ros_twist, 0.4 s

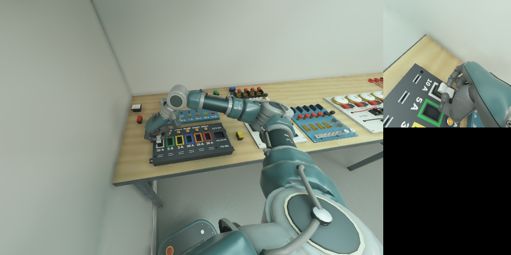R 483 -40 58, -3 0 -100, 24 97 -1, 7, tips 19 31 107, 19 61 108, 6 45 62, -10 43 56, -22 42 51. Base. Camera 125 -36 516, 60 -27 -75, -41 -91 0

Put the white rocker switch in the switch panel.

twist: {linear: {x: -0.001, y: 0.001, z: -0.021}, angular: {x: 0.00, y: 0.00, z: 0.00}}
gripper: {position: 0.000}
thumb: {thumb_x: 0.000, thumb_y: 0.000, thumb_z: 0.000}
index: {index_x: 0.000, index_y: 0.000, index_z: 0.000}
middle: {middle_x: 0.000, middle_y: 0.000, middle_z: 0.000}
ring: {ring_x: 0.000, ring_y: 0.000, ring_z: 0.000}
little: {little_x: 0.000, little_y: 0.000, little_z: 0.000}
cmd_vel: {linear: {x: 0.000, y: 0.000}, angular: {z: 0.000}}
